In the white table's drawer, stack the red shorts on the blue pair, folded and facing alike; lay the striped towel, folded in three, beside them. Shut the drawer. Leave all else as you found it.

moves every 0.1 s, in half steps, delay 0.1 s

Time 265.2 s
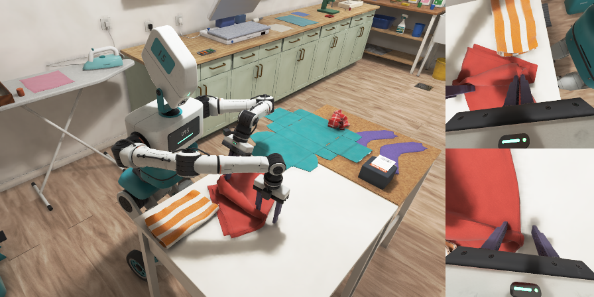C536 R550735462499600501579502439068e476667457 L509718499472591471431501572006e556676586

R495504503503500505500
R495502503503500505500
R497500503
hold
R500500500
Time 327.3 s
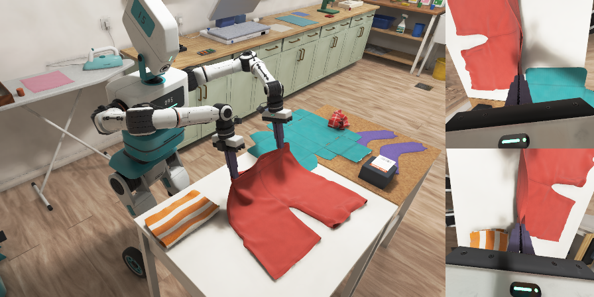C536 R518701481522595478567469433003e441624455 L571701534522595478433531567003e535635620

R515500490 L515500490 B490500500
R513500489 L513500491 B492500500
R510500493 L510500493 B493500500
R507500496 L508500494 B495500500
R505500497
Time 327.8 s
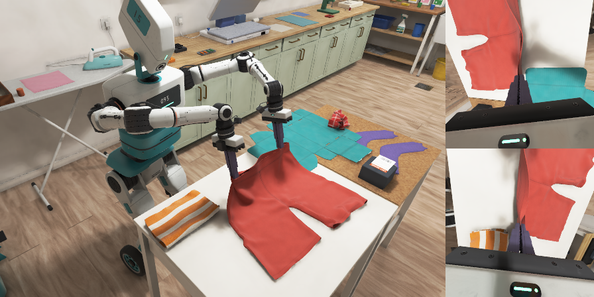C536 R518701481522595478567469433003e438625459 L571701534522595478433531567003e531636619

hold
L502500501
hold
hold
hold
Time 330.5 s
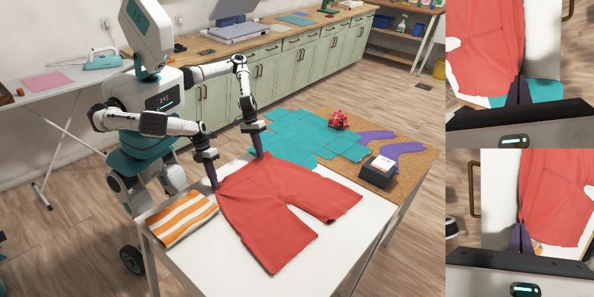C536 R499733501532589468563455437003e448633466 L553730553532589468437545563003e524649647

hold
hold
R500496500498500499517
R500492500498500499527
R499492502
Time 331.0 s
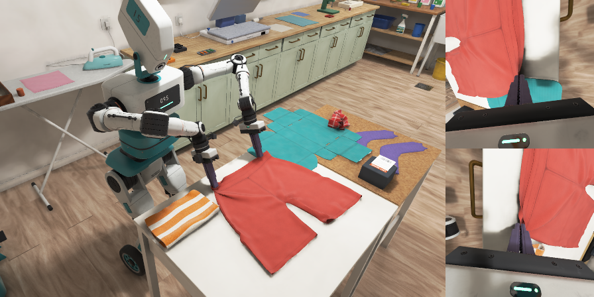C536 R498734502532589468563454437003e448634467 L553730554532589468437545563003e524650648

R499494502
hold
R498500499
R493500504
R487500511502500501485 L500498500501500498500
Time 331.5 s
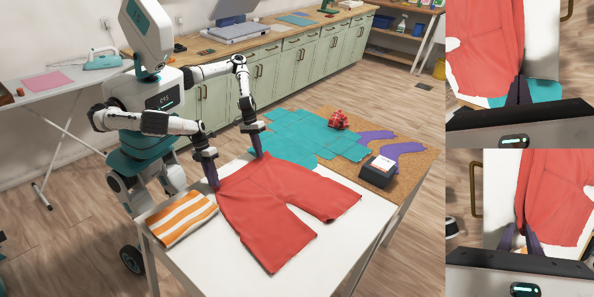C536 R498733502532589467563454437030e448633467 L553730554532589468437545563003e524650648

R481498517505502504500 L498496499499504496500
R476496518509504507500 L498492499500506494500
R471490523510504509510 L500490500500508492500
R467484522510504509512 L498488499500510492500
R474482511510508507500 L498488499501514490500
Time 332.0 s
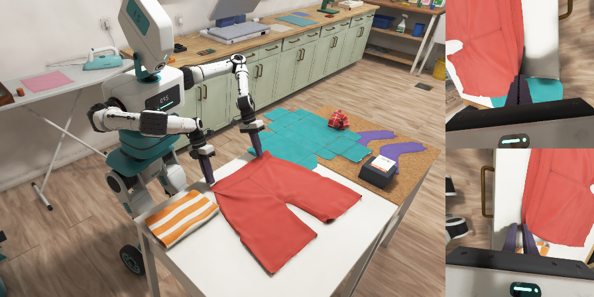C536 R493732507528592472563461433015e447633466 L552729554534588466442548565003e523650649

R484480500511514505512 L497486497503516488500
R486478492510520503500 L497484495506518487500
R483478487510524501504 L497482495508522488500
R482478484510526501500 L493480494508524486500
R479478480510526503500 L492478492506524485500
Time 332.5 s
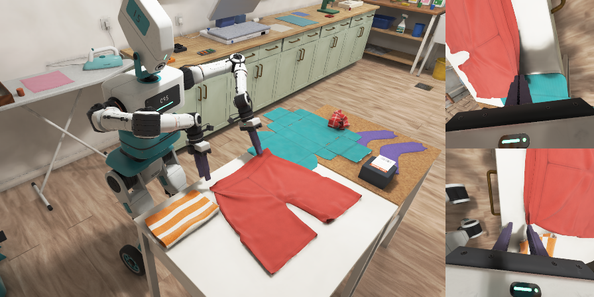C536 R487726507521595478554470421040e442631461 L552725553538585463458551575003e522649650

R475476477510526501500 L492476492506524485500
R473476476510526501504 L490476491508524486500
R472476475510526501500 L491478489509524484500
R472478474512528501500e454488471 L489478487509526484500
R472480474512528501500 L489478487509526484500
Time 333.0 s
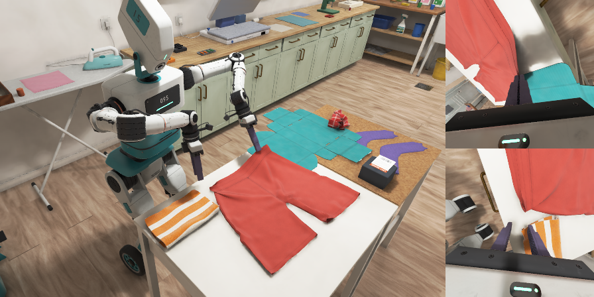C536 R480720501516597483532479408044e432628452 L549718550541582460484550585003e521648651

R472480474510530503503 L489480487509526484500
R472482474508532502500 L486482484509526484500
R475482472506532502500 L484482483511526484500e506482487
R475482470506532502500 L483482481513526483500
R474484468506532502503 L481482478513526483500
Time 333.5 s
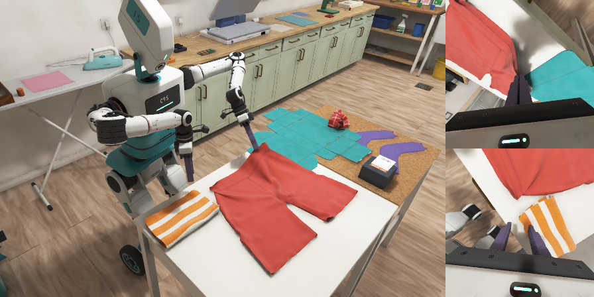C536 R473714494511599488505488401047e420627445 L546713546544579457514542590003e522646649

R474484466506534502500 L479482478513526483500
R474484466506534502500 L476482475513526483500
R474486466506534502500 L473482472513528483500
R478488467506532502500 L476484475513526483500
R487492480503520503500 L486490484507516490500
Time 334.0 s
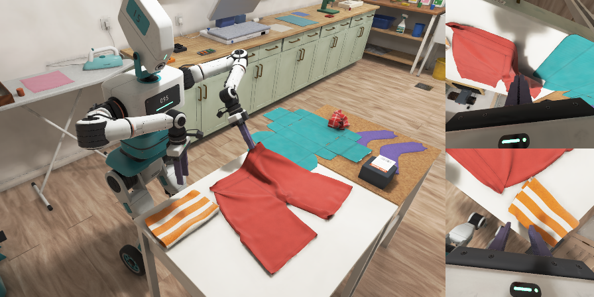C536 R465710485507599492473494404050e407627440 L540708540546577455542526587003e525641642

hold
L500500500
hold
hold
R490496485502516499503 L487496488507510491500
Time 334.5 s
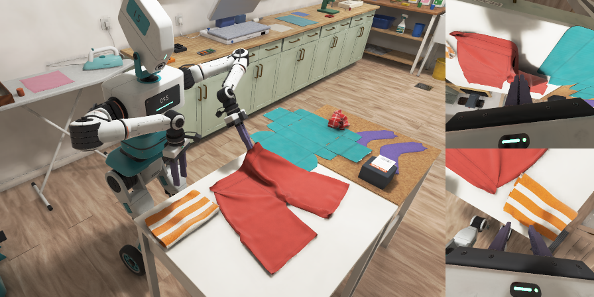C536 R464709482505600493465495407050e404627439 L538707538546576454549521585003e526639639

R481490472504532499505 L475492477514522485500
R478490469506536500500e457502492 L471490469516526482500
R481490472506536502506e462500496 L471492469516528482500e509472453
R484492477506536502500e468502495 L473496472516528482500e505472454
R486494477504534501500 L473498472515528483500e504476455
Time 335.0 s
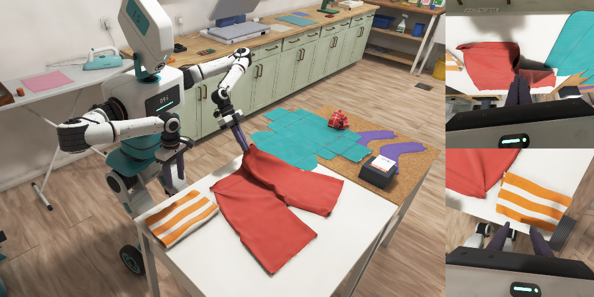C536 R459707476503600496442499418056e395628438 L532705532547575454565505575003e528634629

R486494477502534501500 L473502472514528485500e502480455
R485494479501536502500 L473506472516528486500
R487494480501536502500 L471510471517526484500
R488496478502536501503 L471512471517526484500
R487496480500536500500 L471514471516526486500
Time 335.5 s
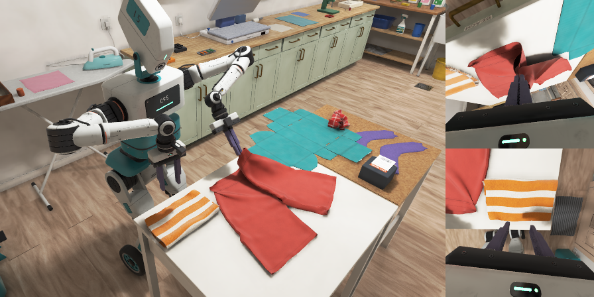C536 R455705470501600498418500442056e388629437 L524706524547575453582483555003e529628615

R488496482500534500500 L471514471518528486500
R490496485502534501500 L472516474518528486500
R492496485502534501500 L472516474516526486500
R493498488500532500500 L474518474514526485500
R493498490499532502500 L477518477516526486500
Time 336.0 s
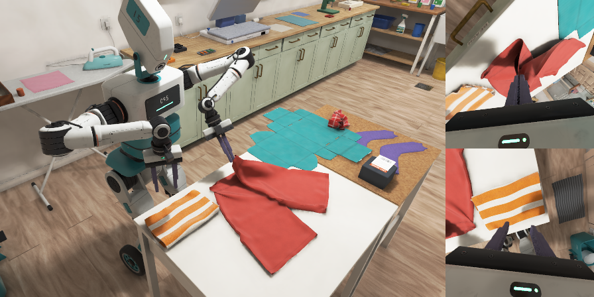C536 R452704465501600499404501472059e383631436 L516711517546576454589464529002e527625600

R493498494501532502500 L479518480516524486500
R497500497502532501500e495494503 L480516482516524486500
R499500498500532500500 L483516485516526488500
R501498498500532500500 L485516487515526490500
R500500500500530500500 L487516488515524490500
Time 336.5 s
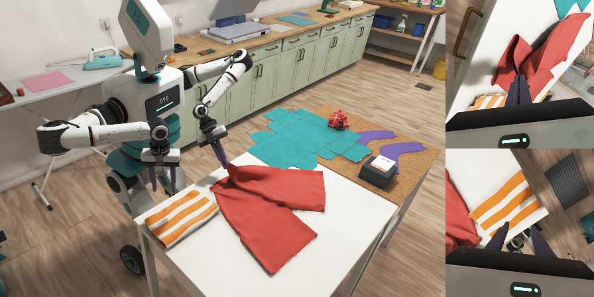C536 R451704464500600500400500503059e381630437 L511715511545577455586450502002e524623588

R500500500500530500500 L487516488515524490500
R500500500500528500500 L487516488515524490500
R500500500500528500500 L489516489513522491500
R500500500500528500500 L490516491513522491500
R500500500500526500500 L490516491515522492500
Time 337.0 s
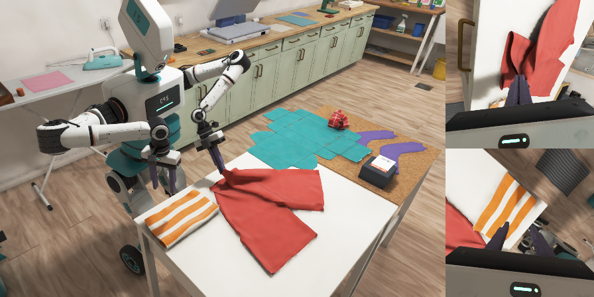C536 R451704464500600500405500531059e381630437 L507720508543579456579443476003e521622581

R500500500500526500500 L490516491515520492500
R500500500500526500500 L491516493513520491500
R500500500500524500500 L493516496513520491500
R500500500500522500500e499488504 L495516496513520491500
R500500500500522500500 L495516495512518493500
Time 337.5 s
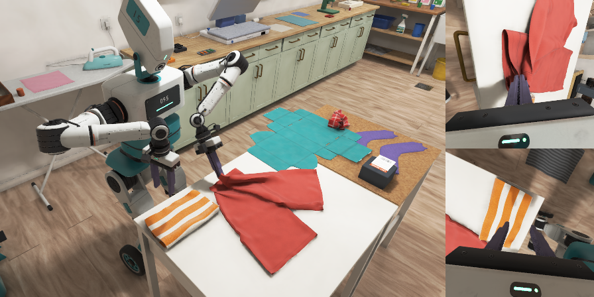C536 R451704464500600500415500553059e381629437 L505725506541581458567441454003e517621575

R502500501500522500500 L495514496510516494500
R500500500 L498510499505510495500
R500500500500504500500 L500504500502504499500
L498500499
hold
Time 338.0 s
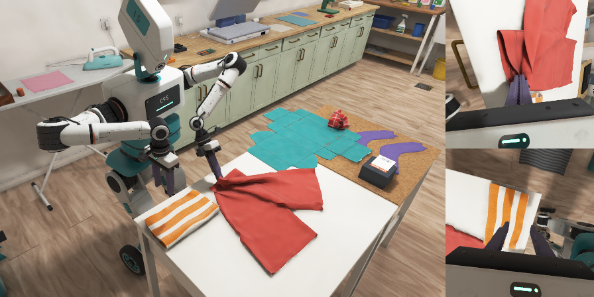C536 R451704464500600500424500565059e381628438 L504728505541582459558442442003e515621572

hold
hold
L490506497502502501500
L480512497503502503500
L476514497503500503500
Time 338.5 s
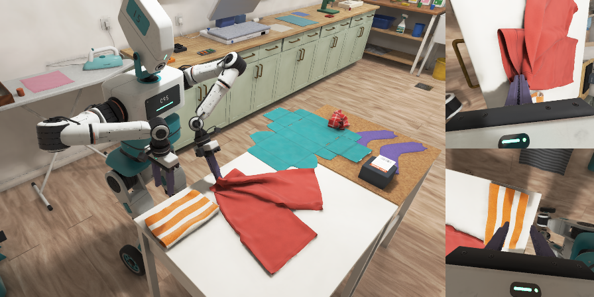C536 R451704464500600500424500565059e381628438 L503728505540582460558443441003e515621571

L479514500503500503500
L487512501503500505500
L500510500503500505500
L510508501
L516508502500500500518
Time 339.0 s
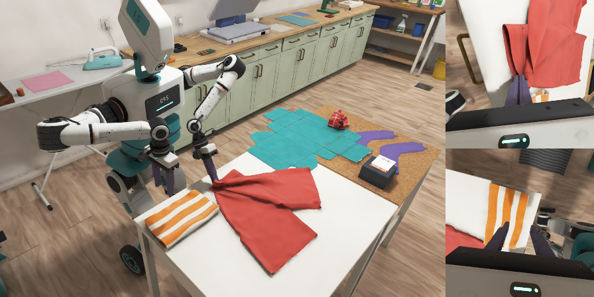C536 R451704464500600500424500565059e381628438 L500732505537585462560447440003e514623568

L516504502
L510500501500500500520
hold
hold
hold
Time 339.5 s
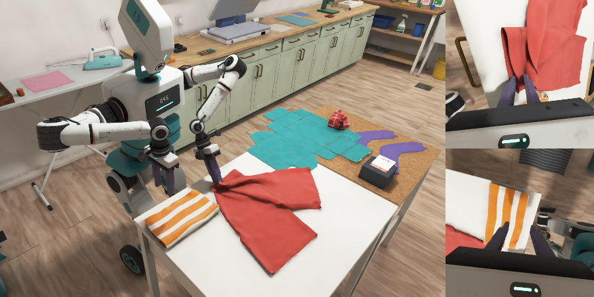C536 R451704464500600500424500565059e381628438 L502732505537585462560447440022e516624570

L499500502
L497500503502500501500
L494500507503500503500
L487498511505500505500
L483498518507500506500
L480498521506500508500
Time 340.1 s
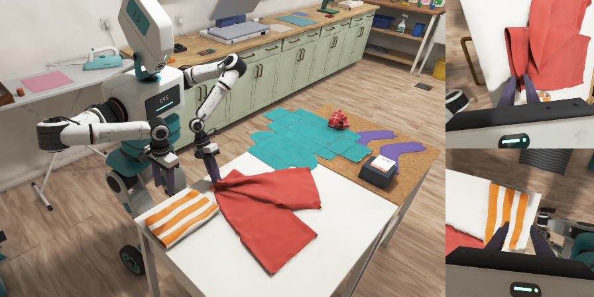C536 R451704464500600500424500565059e381628438 L500732507535587464561450439023e515623571

L478496525507496510500
L480490526509492513500
L485484525510488517507
L497472526509482519500
L508464525505478518500
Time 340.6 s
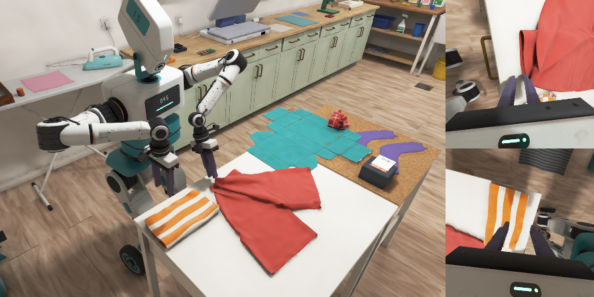C536 R451704464500600500424500565059e381628438 L496729514526593474571463440023e516620575

L506476514503486511500
L503494505
L500500500
hold
L500500500500500500500
hold
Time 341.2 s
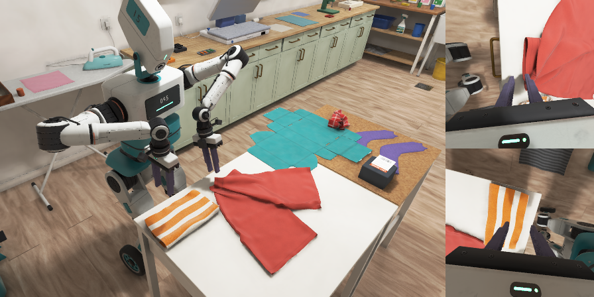C536 R451704464500600500424500565059e381628438 L497725517522595478578469446030e518617581

L500500500
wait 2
L504492501499490502503
L507486504498482506504
L510484507498478508500
L510484507500476508506e500490515
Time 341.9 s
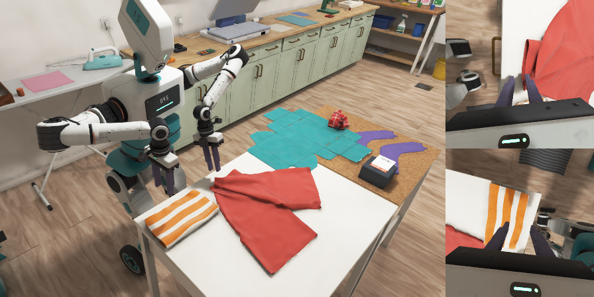C536 R451704464500600500424500565059e381628438 L498723517521595479583471453032e518617583

L511482505500474506500
L511482505500474506500
L510482507498474508500
L512482508498474508504
L513482506498472508500
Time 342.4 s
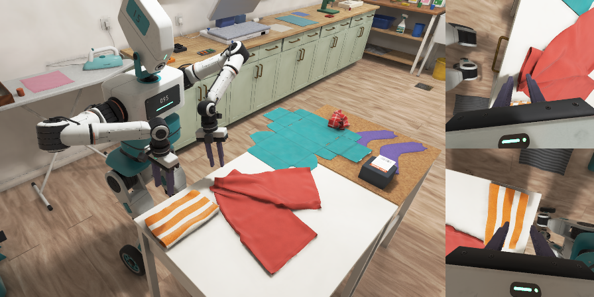C536 R451704464500600500424500565059e381628438 L501718519519597483594477475040e519615587

L511482505500472508500
L510484507500472508500
L512484508497470510505e500494516
L515484506497470510500
L514486508500470508500
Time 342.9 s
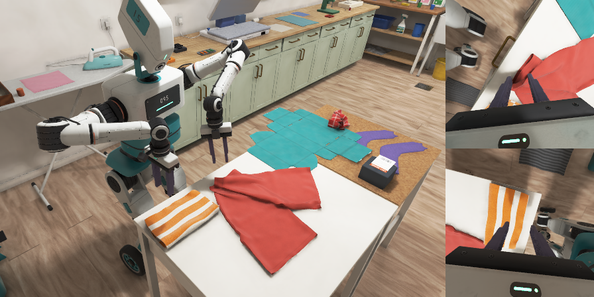C536 R451704464500600500424500565059e381628438 L504713521515598486599485502045e520614592

L512486508500468508500
L515486506500466508500
L514488508500466506500
L514488508501466504504e495490509
L516486509501466504500e493488509
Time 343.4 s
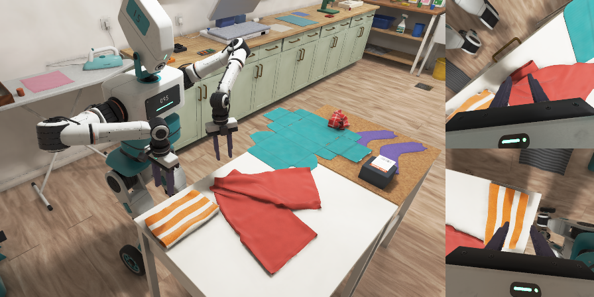C536 R451704464500600500424500565059e381628438 L508710523511599490594492533045e521614596

L518486509501466504505e495490509
L518488509499464504500e497494510
L516488509498464506500e497496510
L516488509500464506500e498496508
L518488509501464504500e496494505
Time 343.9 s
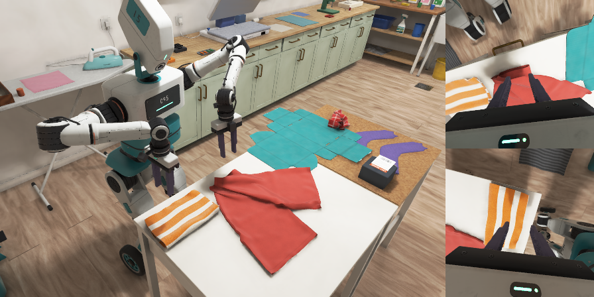C536 R451704464500600500424500565059e381628438 L513706525509599493578497562050e520612598

L518490509501464504500e498496506
L517490507500464506503e498496506
L517492507500464506500
L514494508501464504505
L512494508501466504500
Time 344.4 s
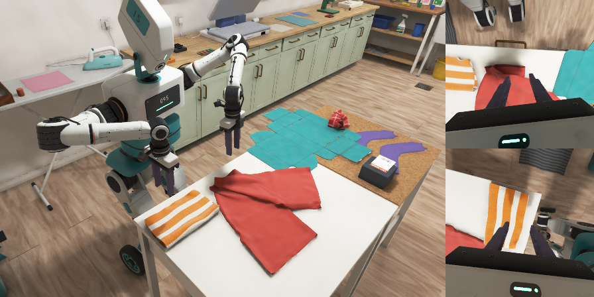C536 R451704464500600500424500565059e381628438 L518703527506600496552500585055e519611600

L513494506501466504500
L513496506501464504500
L510500507501464504500
L511500505499466502500e508512508
L511500505499466502503e512516510
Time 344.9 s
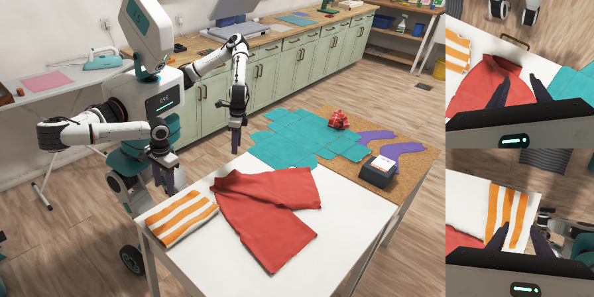C536 R451704464500600500424500565059e381628438 L521702529503600498521501598055e519611601

L511500505499466502500e507510506
L509500505500466500500
L509500505500466500500e503506503
L509500505501468502500e509514505
L509502505501468502500e507510504
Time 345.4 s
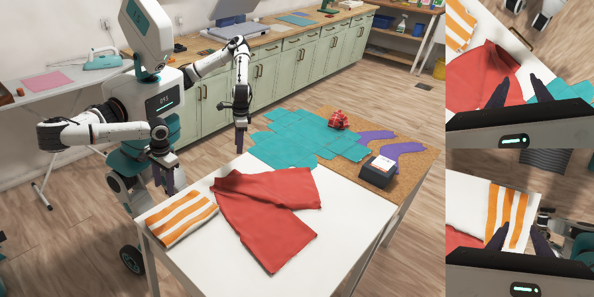C536 R451704464500600500424500565059e381628438 L523702530502600499489502599058e521613603

L507500504500470500500
L505500504500470500500
L505500504500470500500
L508500502501472502500
L508500502501472502500e507512504
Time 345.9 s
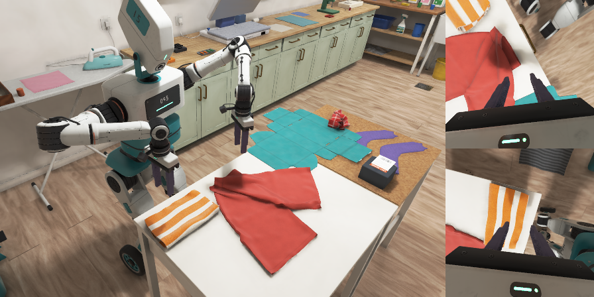C536 R451704464500600500424500565059e381628438 L525702531501600499461501592058e522614604

L505500504500472500500e509512507
L503500503500474500503
L503500503500476500500
L505502504500476500500
L505500504500476500500
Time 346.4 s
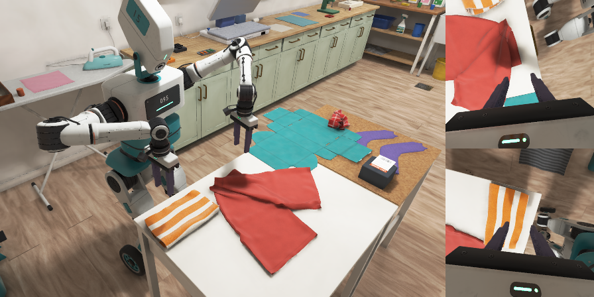C536 R451704464500600500424500565059e381628438 L527702532501600500439501579061e523616605

L504498501501478502500
L502498501501486502500
L500502500500496500500
hold
hold
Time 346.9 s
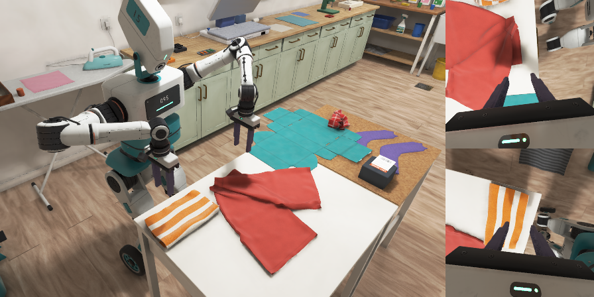C536 R451704464500600500424500565059e381628438 L528703532500600500429500571061e523615605

R513502514 L498502499
R528504526501502498500 L497504497498500499500
R536506533501502496500 L497508497496500499500
R540508536499504496500 L497510497
R542510537499504496500 L497510497496500499500
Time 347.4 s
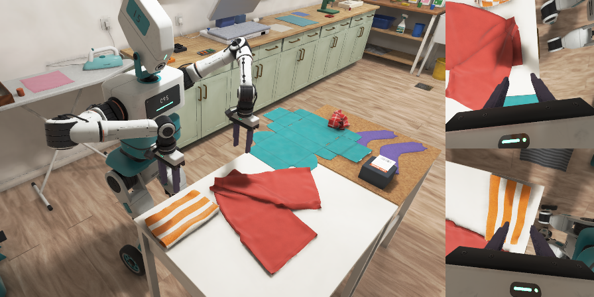C536 R457705469501600500425501566059e388626438 L527704532500600498429501571061e523616605

R543512539501504496500 L497512497
R545514540501504496500 L495516496496500501500e509514507
R546516542500502494500 L491518495496500501497e510520507
R546518542500502494500 L493520496496500499500
R546518542501504496500e558474531 L493520494496500499500
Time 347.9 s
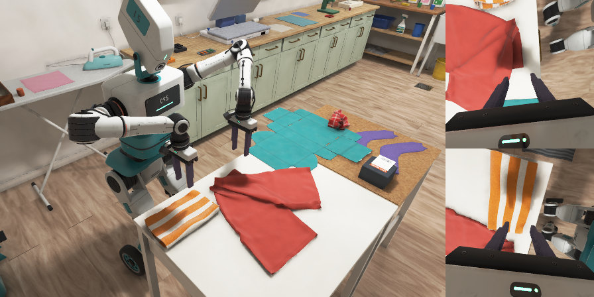C536 R470709480505600499427504568059e403623441 L525708531501600495429504571061e525618606

R546520544501504496500e559436558 L491522493496500499500
R546520542500504494500e558422576 L491524495496500499500
R545520540500504494500e555434580 L491524495494500498500
R544520535500502494500e555450580 L491524493494500498500
R542522535498500493500e551464577 L491528493494500498500
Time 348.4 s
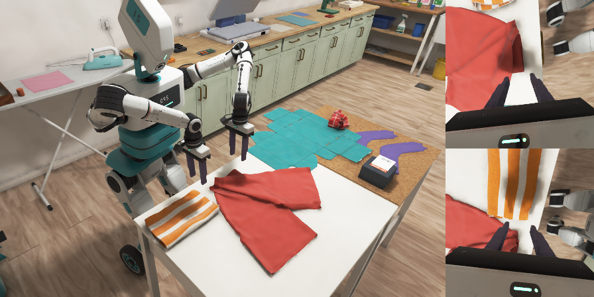C536 R482714491509600499430507571059e420609457 L523714529502600491429508570058e526620606

R540524534498500493500e550476574 L490530491494500498500
R536526533497500495500e547484571 L490530493497500497500
R535526531497500495500e542492566 L491528493497500497497e508516494
R532524528497500495500e538498558 L491528493495500496500e509520496
R527522524499500496500e530500550 L491526493
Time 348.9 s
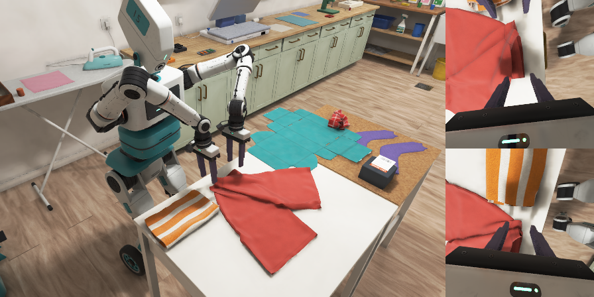C536 R493721500513599496430512571059e434603477 L521722527504599487430512570058e527623604

R517514515e517500530 L495514496
Re506500510
L500500500
hold
hold
hold
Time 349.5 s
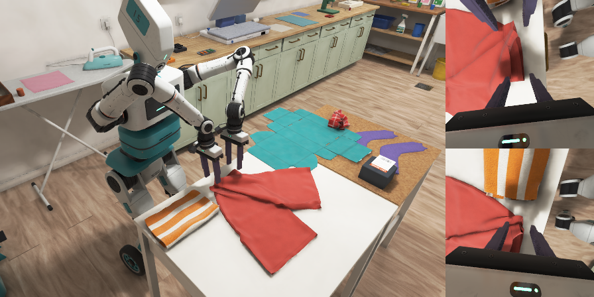C536 R496724502514599496431513571059e438603484 L520725527505599486430513570055e528625603

R502498509501496498500 L502500501498500501500
R503498518502492494500 L505500504
R504498524502490494500 L507502506498500501500
R504498524504488495500 L507502506497500503500e508518523
R506500522504488495500 L505502505497500503500e509524525
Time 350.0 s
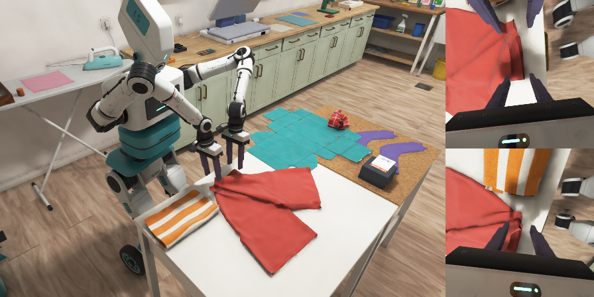C536 R496723506518598498427515567059e438602485 L521725528504599484430514570055e528626605

R506500522504488495500 L505502505497500503500e508520523
R508498525504488493500 L505502505495500503500e505514520
R508500523504488493500 L505502505
R508502523504488493500 L503502505497500503500
R510502524504490495500 L505502504497500503500
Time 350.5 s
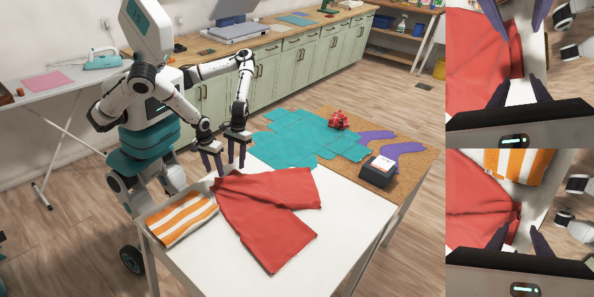C536 R499723512524597503421518558059e438602485 L522725529501598481429514569055e530630611

R512508524504494495500 L505502504497500503500
R514514523504496493500 L503502503497500503500
R512520516504496495500
R507522510505498495500 L502502501498500501500
R503526505 L500504500
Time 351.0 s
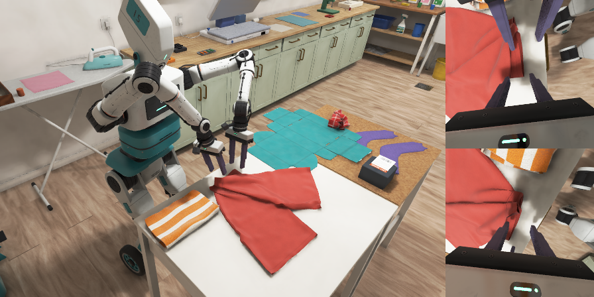C536 R502727518529595508419520554059e441604488 L523726530498598478429514569055e530632614

R499530502 L500504500
R500526500 L500506500
R499520498498500501500 L500506500
R492512492495500503500 L497506497502500499500
R483506485495500505500 L495506496503500497500
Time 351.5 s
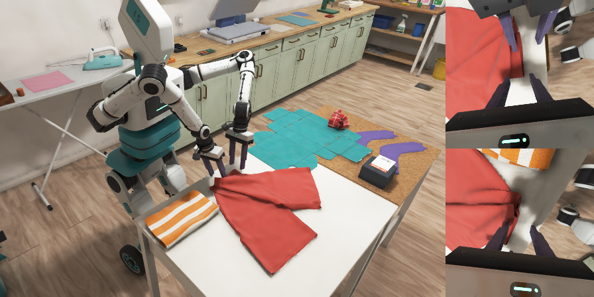C536 R502733518529595508419520554059e445606492 L523727530498597478429514569055e531633614

R477502477494500507500 L493508494504500495500
R476500473494500507500 L492508492503500497500
R476500473494500507500 L492508492505500497500
R476502475492500506500 L493508494505500497500
R478502475492500506500 L495508496503500497500
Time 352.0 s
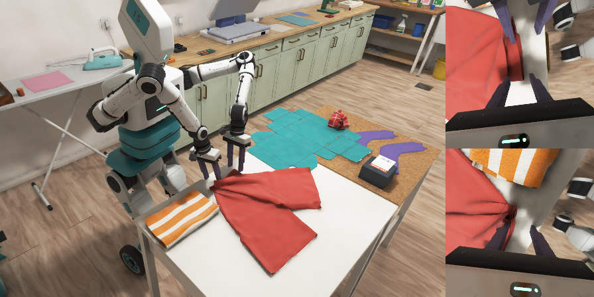C536 R496734512523597503417518553059e444605491 L521729528501598482429514569055e530632609

R482500476494500507500 L495508496503498497500
R486500477494500507500 L495508496504500495500
R489502480494500507500 L497508497504500495500
R496502484 L498506499
R506500487497500503500 L500506500
